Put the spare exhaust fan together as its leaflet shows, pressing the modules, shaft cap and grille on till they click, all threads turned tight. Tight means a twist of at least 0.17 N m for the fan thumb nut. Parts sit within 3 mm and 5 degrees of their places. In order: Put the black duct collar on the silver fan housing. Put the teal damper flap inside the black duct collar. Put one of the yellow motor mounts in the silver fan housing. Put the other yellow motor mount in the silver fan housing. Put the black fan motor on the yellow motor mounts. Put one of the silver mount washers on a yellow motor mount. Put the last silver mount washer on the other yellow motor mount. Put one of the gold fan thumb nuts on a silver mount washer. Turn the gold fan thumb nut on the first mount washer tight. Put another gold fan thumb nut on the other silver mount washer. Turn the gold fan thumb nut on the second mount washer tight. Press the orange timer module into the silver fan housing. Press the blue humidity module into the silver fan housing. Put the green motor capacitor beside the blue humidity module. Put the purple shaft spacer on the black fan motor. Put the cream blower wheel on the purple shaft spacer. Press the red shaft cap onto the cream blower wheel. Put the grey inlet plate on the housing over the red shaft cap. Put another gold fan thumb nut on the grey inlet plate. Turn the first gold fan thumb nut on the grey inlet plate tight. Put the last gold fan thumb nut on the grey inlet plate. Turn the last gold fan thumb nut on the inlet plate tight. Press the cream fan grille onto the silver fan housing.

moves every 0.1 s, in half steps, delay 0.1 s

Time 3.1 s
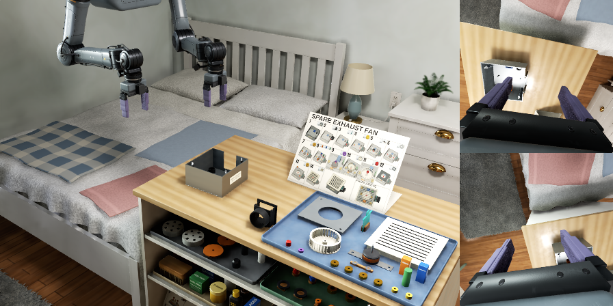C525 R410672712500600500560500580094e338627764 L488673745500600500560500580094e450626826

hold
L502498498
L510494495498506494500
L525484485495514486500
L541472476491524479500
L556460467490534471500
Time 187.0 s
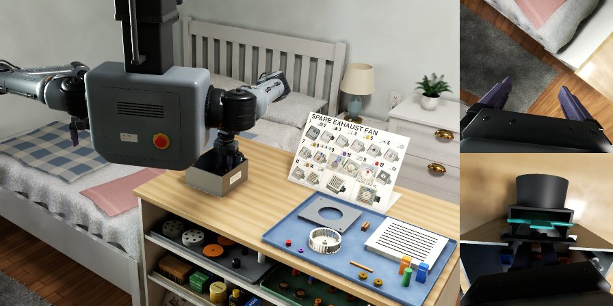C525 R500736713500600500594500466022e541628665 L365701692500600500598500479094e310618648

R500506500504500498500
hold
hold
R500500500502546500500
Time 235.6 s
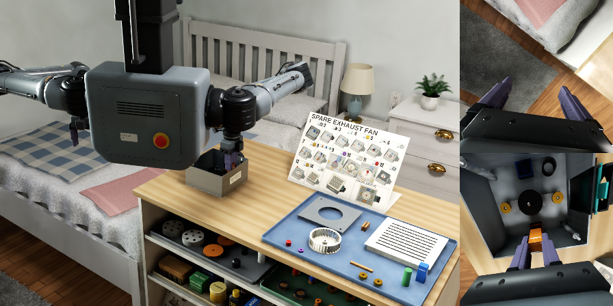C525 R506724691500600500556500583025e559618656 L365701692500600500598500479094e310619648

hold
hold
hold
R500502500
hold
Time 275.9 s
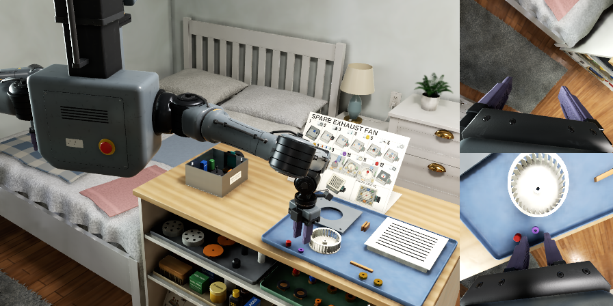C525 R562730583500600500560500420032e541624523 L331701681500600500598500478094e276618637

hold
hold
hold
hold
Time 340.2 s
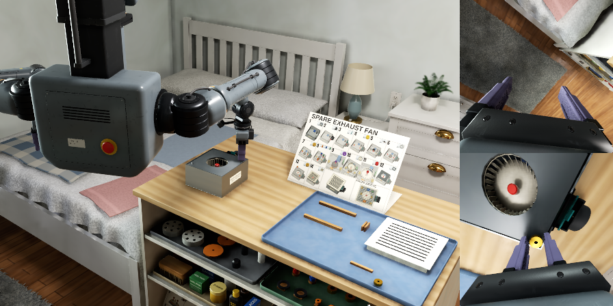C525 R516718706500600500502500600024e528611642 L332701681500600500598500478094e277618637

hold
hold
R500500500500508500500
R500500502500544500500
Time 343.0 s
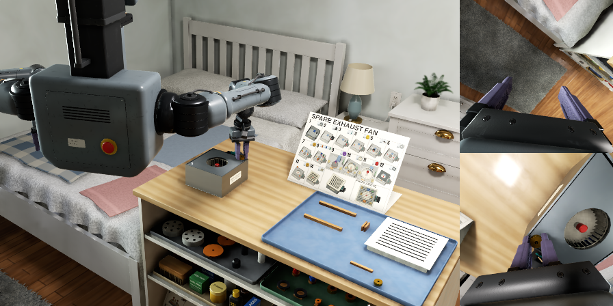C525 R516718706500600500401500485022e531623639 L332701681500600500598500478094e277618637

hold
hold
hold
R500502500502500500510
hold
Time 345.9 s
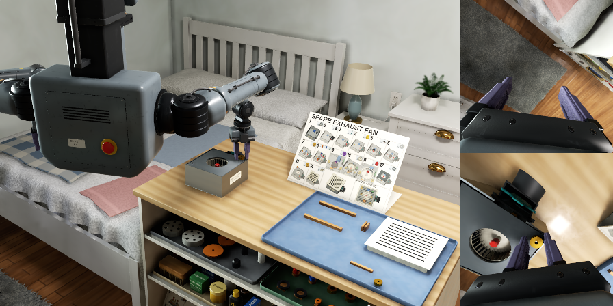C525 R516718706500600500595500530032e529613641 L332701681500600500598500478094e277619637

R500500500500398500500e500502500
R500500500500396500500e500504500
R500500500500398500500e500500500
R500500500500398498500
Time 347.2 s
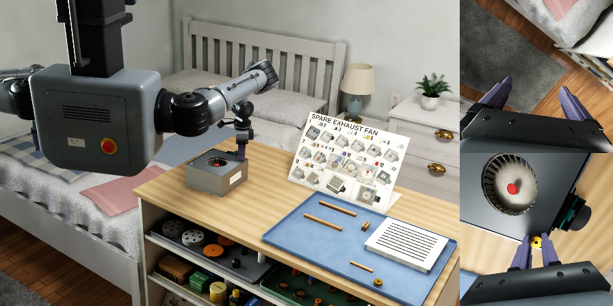C525 R516718706500600500502500600023e528612642 L332701681500600500598500478094e277618637

hold
R500500500500524500500
R500500500500566500500
R500500500500594500500
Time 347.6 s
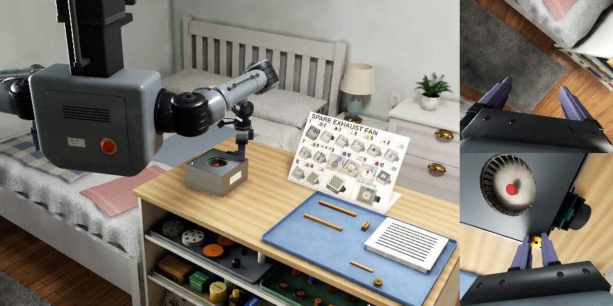C525 R516718706500600500509500600022e528612642 L332701681500600500598500478094e277618637

R500502500502602500500
R500502500502602502500
R500502500500602502500
R500502500500602500500
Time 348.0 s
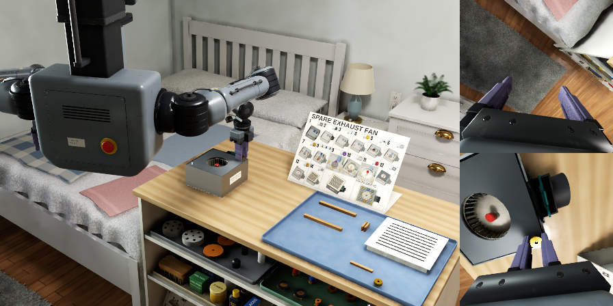C525 R516718706500600500574500567022e530617640 L332701681500600500598500478094e277618637

R500502500500604500500
R500502500500604500500
R500502500500602500500
R500502500500602500500e500504502
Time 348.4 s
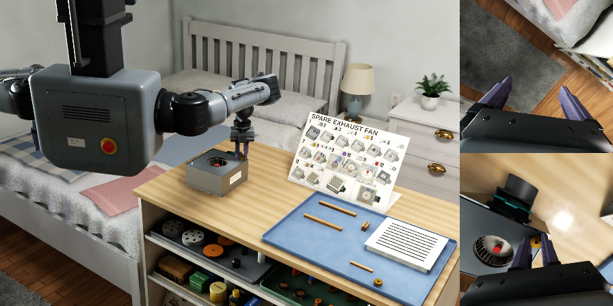C525 R516718706500600500599500485022e531623639 L332701681500600500598500478094e277618637

R500502500500604500500
R500502500500602500500e498496500
R500502500500602500500
R500502500500602500500e498494500
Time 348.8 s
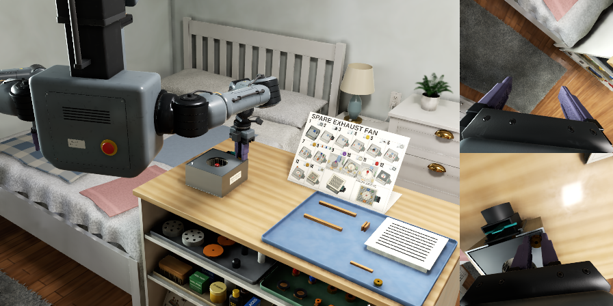C525 R516718706500600499560499420022e531623639 L332701681500600500598500478094e277618637

R500502500502604500500
R500502500502604500500e504498498
R500502500500602500500
R500502500500602500500e500502500
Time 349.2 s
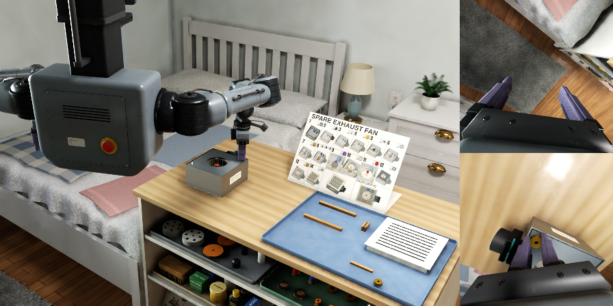C525 R516718706500600500495500400022e531623639 L332701681500600500598500478094e277618637

R500502500500604500500
R500502500500602500500e498496500
R500502500500604500500
R500502500500604500500e500500498
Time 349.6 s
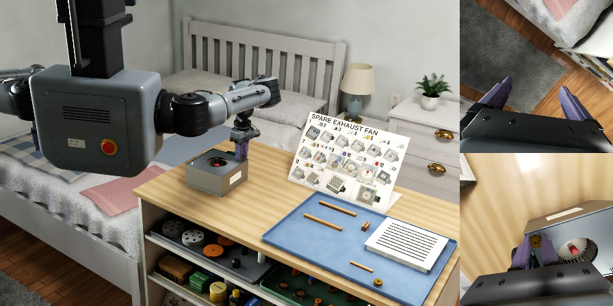C525 R516718706500600500426500433022e531623639 L332701681500600500598500478094e277618637

R500502500502604500500e504502498
R500502500502580500500e504502498
R500502500500538500500
hold
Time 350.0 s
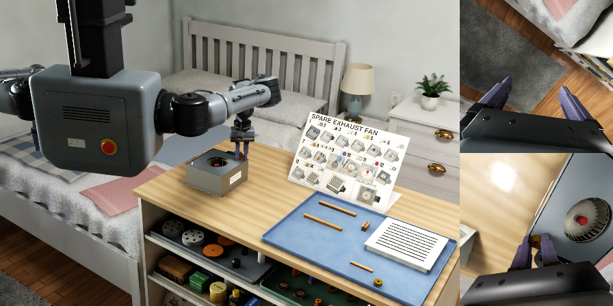C525 R516718706500600500400500498022e531623639 L332701681500600500598500478094e277618637

hold
R500502500500498500510
hold
hold
hold
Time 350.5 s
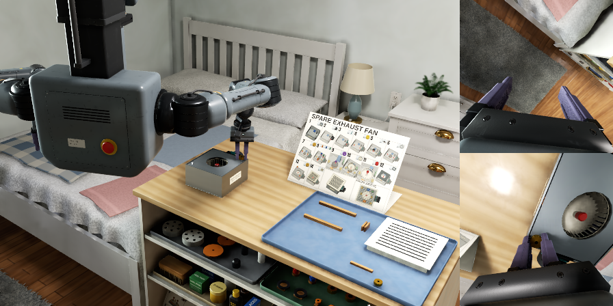C525 R516718706500600500400500503022e531623639 L332701681500600500598500478094e277619637

hold
hold
R498498500500492500500
R498498500500456500500
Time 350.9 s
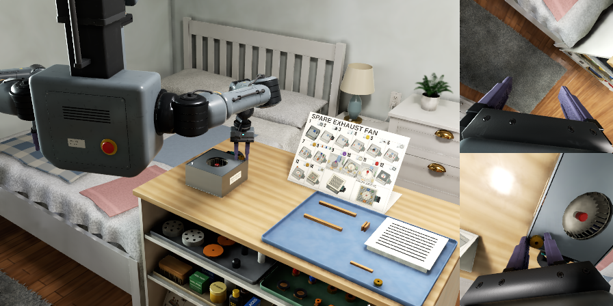C525 R516719706500600500400500502032e531624639 L332701681500600500598500478094e277619637

R500498502500418500500e496480506
R502498502500400500500
R500498500500398500500
R500500498500398500500
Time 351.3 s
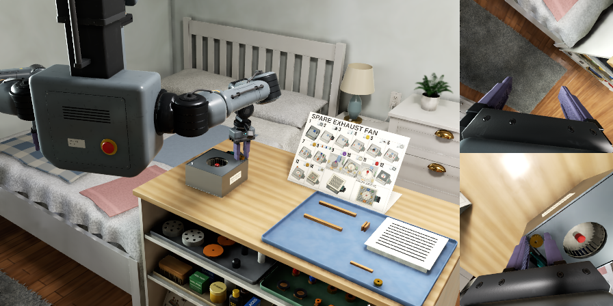C525 R516718706500600500417500444032e531620640 L332701681500600500598500478094e277619637

R500500500500396500500e494476506
R500500500500396500500
R500500500500398500500
R500500500500398500500
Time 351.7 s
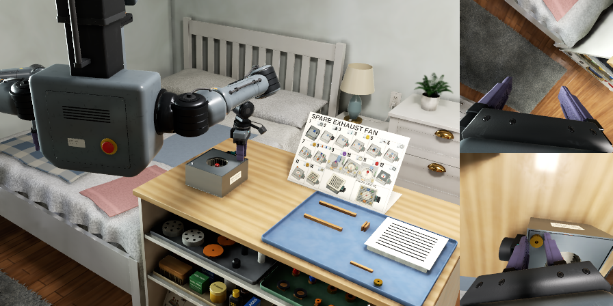C525 R516718706500600500481500402032e529616641 L332701681500600500598500478094e277618637

R500500500500398500500e498492502
R500500500500398498500e500504500
R500500500500396498500e500506500
R500500500500396500500
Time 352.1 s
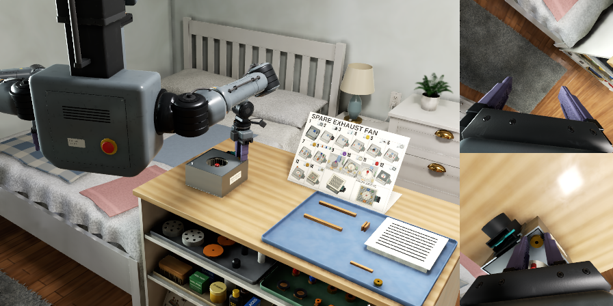C525 R516718706500600500556500417032e528614641 L332701681500600500598500478094e277618637

R502500500500398500500e502500498
R500500500500398500500e506506496
R500500498500398500500
R500500500500396500500e500500500
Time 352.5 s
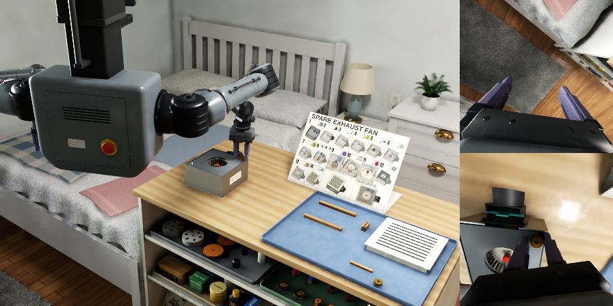C525 R516718706500600500598500481032e529614641 L332701681500600500598500478094e277619637

R500500502500396500500
R500500500500398500500e500498500
R500500500500398500500e502506498
R500502500500398500500
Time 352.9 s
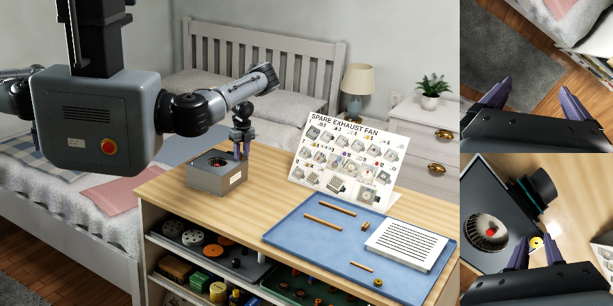C525 R516718706500600500583500556032e529614641 L332701681500600500598500478094e277618637

R500500500500398500500e504500498
R500498500500396500500
R502500500500404498500
R500500500500440500500
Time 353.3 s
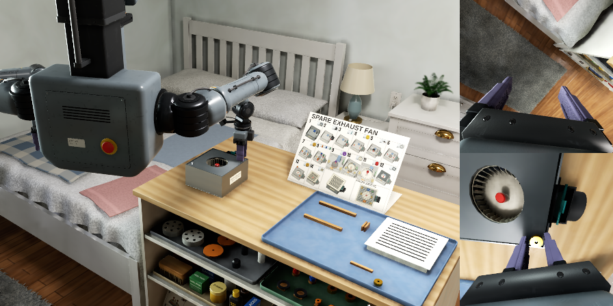C525 R516718706500600500519500598032e529613641 L332701681500600500598500478094e277618637

hold
R500500500500498500500
R500500500500500500468
hold
R500500500
hold
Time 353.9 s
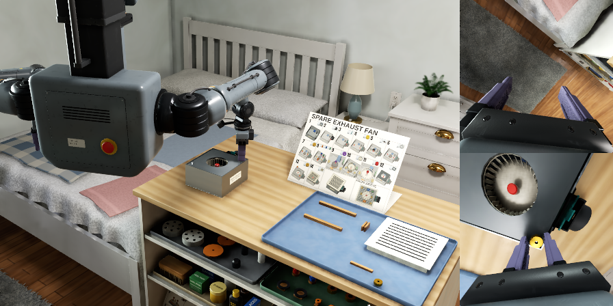C525 R516718706500600500502500600032e528612642 L332701681500600500598500478094e277618637

hold
hold
R500500500500508500500
R500500500500544500500
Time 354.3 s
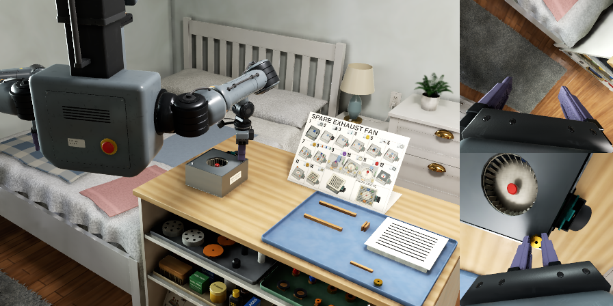C525 R516718706500600500502500600022e528612642 L332701681500600500598500478094e277618637

R500500500500582500500
R500502500500600500500
R500502500500602500500
R500502500500604500500
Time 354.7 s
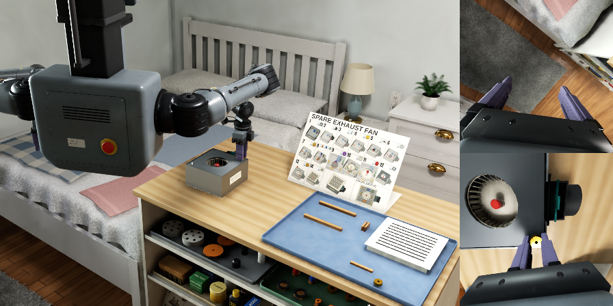C525 R516718706500600500551500586022e529615641 L332701681500600500598500478094e277618637

R500502500500604500500
R500502500500602500500
R500502500500602500500
R500502500502604500500
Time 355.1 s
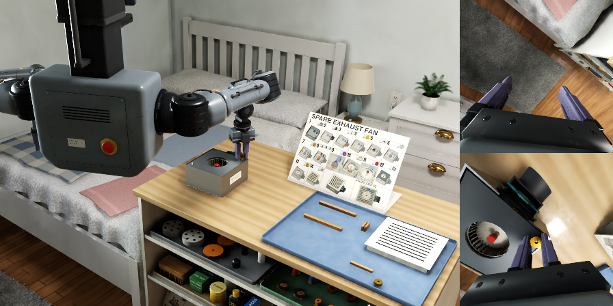C525 R516718706500600500597500524022e531620640 L332701681500600500598500478094e277618637

R500502500502604500500e504508498
R500502500500602500500
R500502500500602500500e498498504
R500502500500602500500
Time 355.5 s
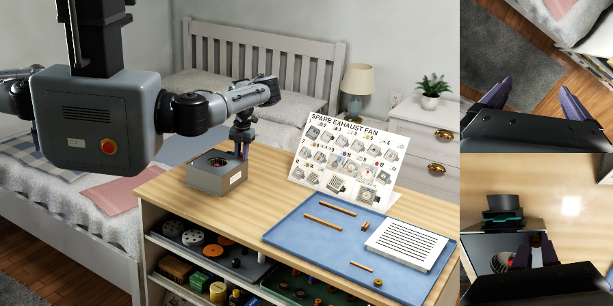C525 R516718706500600500586500448022e531623639 L332701681500600500598500478094e277618637

R500502500500602500500e498498500
R500502500500604500500
R500502500500604502500e500498502
R500502500500602502500
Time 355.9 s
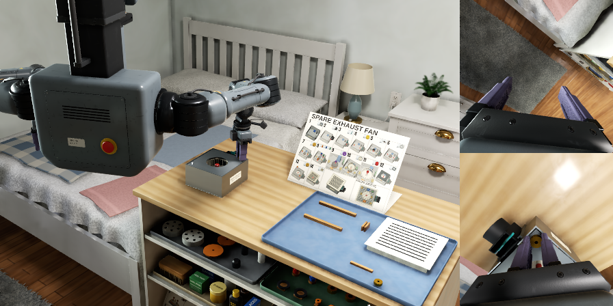C525 R516718706500600499514499401022e531623639 L332701681500600500598500478094e277618637

R500502500500602500500e500498498
R500502500500604500500
R500502500500604500500e500498498
R500502500500602500500
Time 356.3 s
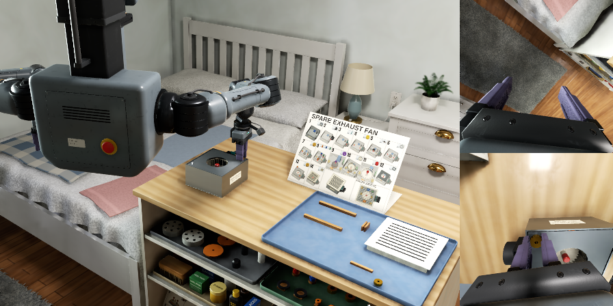C525 R516718706500600500440499420022e531623639 L332701681500600500598500478094e277618637

R500502500500602500500e500498500
R500502500500604500500
R500502500500596500500e500502498
R500502500500558500500
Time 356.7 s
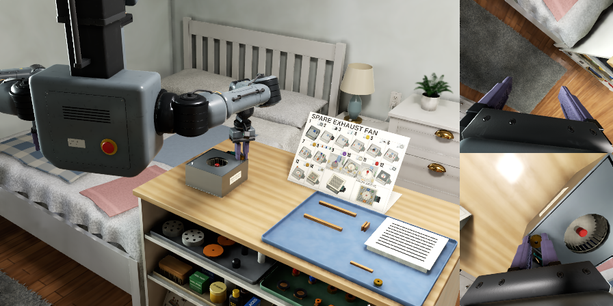C525 R516718706500600500401500485022e531623639 L332701681500600500598500478094e277618637

R500502500500520500500
hold
hold
R500502500500500500510
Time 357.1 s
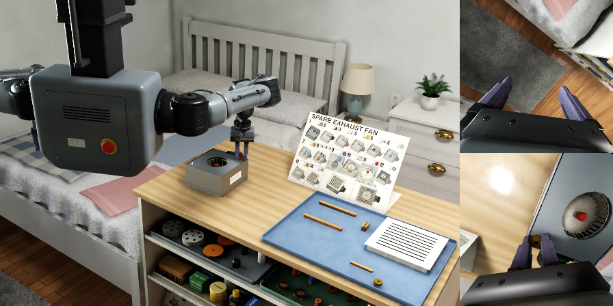C525 R516718706500600500400500502022e531623639 L332701681500600500598500478094e277618637

hold
hold
hold
hold
hold
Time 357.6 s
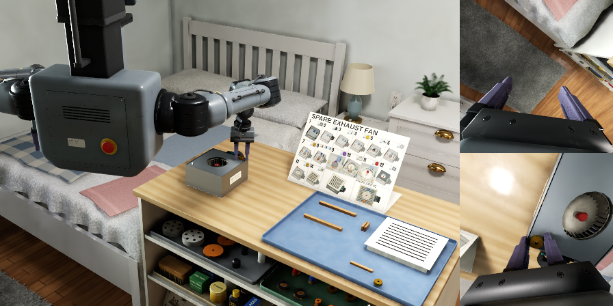C525 R516719706500600500400500503032e531624639 L332701681500600500598500478094e277618637

R500498500500492500500
R500498500500456500500
R500498500500418500500
R498498500500400500500e496476506
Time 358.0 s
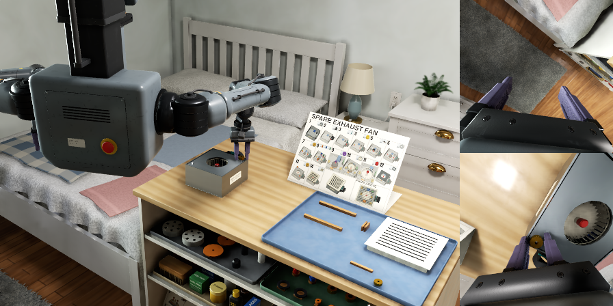C525 R516719706500600500402500480032e531623639 L332701681500600500598500478094e277618637

R498500500500396500500
R500500500500396500500
R502500500500398500500e494474506
R500498500500398500500
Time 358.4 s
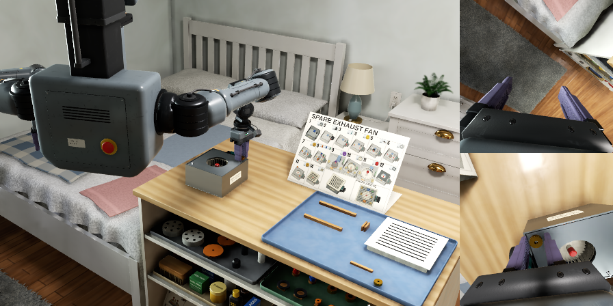C525 R516718706500600500445499416032e530619640 L332701681500600500598500478094e277618637

R500500500500398500500
R500500500500398500500e498488502
R500500500500396500500e498496502
R500500500500398500500e500500500
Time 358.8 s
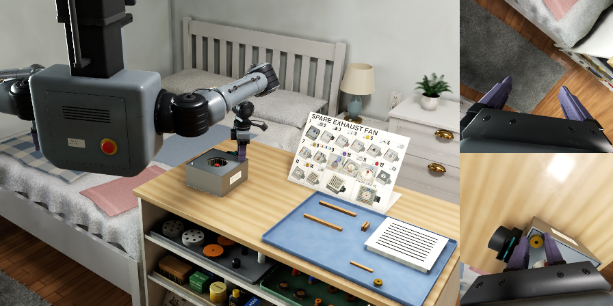C525 R516718706500600499520500402032e529614641 L332701681500600500598500478094e277618637

R500500500500398500500e500500500
R500500500500398500500e504502498
R500500500500398500500e504502498
R502502500500398498500e504502498
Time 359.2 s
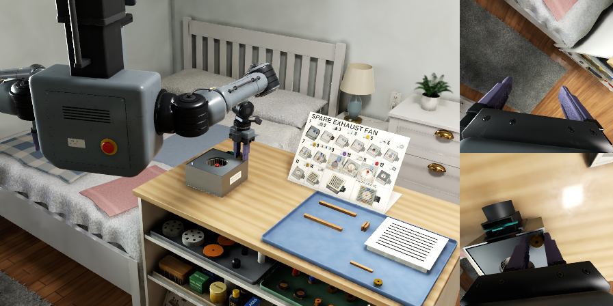C525 R516718706500600499583500445032e528614641 L332701681500600500598500478094e277618637

R502500500500396498500
R500500500500396500500e504498498
R498500502500398500500
R500500500500398500500e502504498
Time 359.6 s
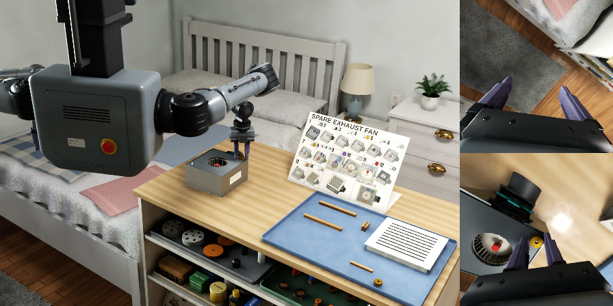C525 R516718706500600500598500520032e529614641 L332701681500600500598500478094e277618637

R500500500500396500500e506504496
R502500498500396500500
R500500500500398500500e502500498
R498500502500398500500
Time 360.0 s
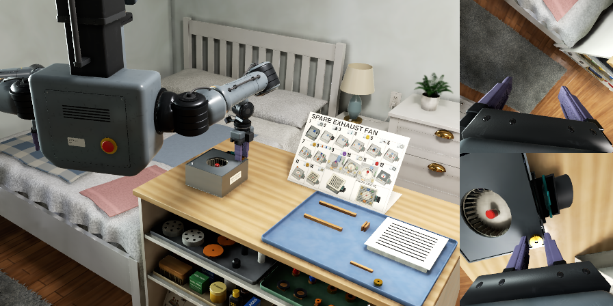C525 R516718706500600500555499584032e529613641 L332701681500600500598500478094e277618637

R500500500500404500500
R500498502500440500500
hold
R500500500
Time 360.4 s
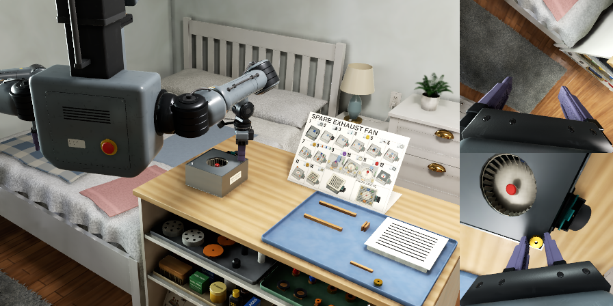C525 R516718706500600500502500600032e528612641 L332701681500600500598500478094e277619637

R500500500500500500468
hold
hold
hold
hold
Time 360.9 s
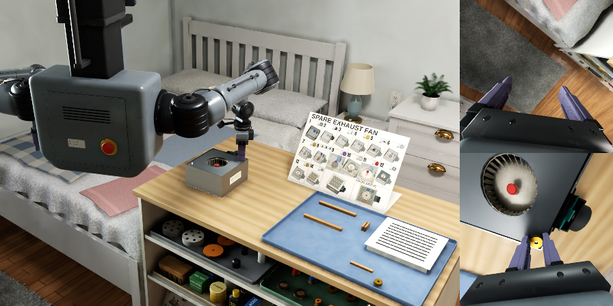C525 R516718706500600500502500600023e528612642 L332701681500600500598500478094e277619637

hold
R500500500500508500500
R500500500500544500500
R500500500500582500500
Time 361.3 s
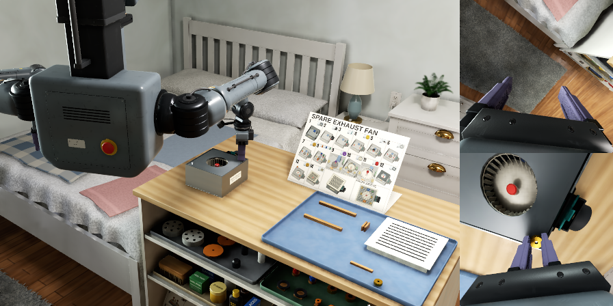C525 R516718706500600500504500600022e528612642 L332701681500600500598500478094e277619637

R500500500500600500500
R500500500500602500500
R500500500500602500500
R500500500500604500500
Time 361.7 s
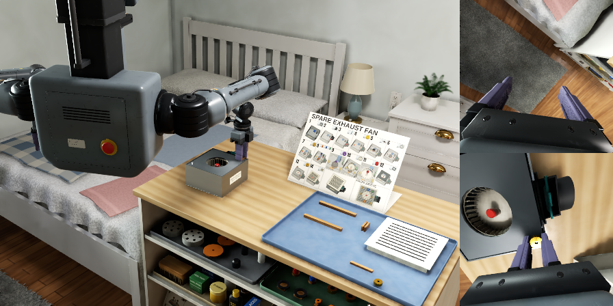C525 R516719706500600500567500574022e530617641 L332701681500600500598500478094e277619637

R500502500500602500500
R500502500502602500500
R500502500502604500500
R500500500500604500500e500510498
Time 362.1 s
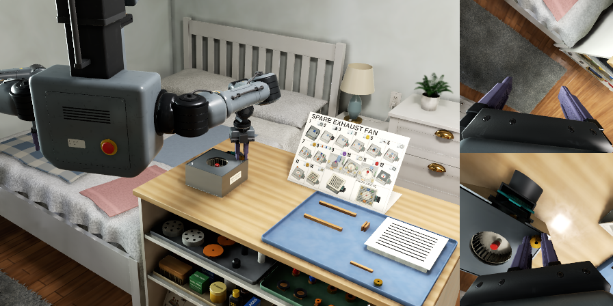C525 R516719706500600500600500505022e531622640 L332701681500600500598500478094e277619637

R500500500500602500500e498500502
R500502500500602500500e498498500
R500502500500602502500e500498502
R500502500500602502500e500500498
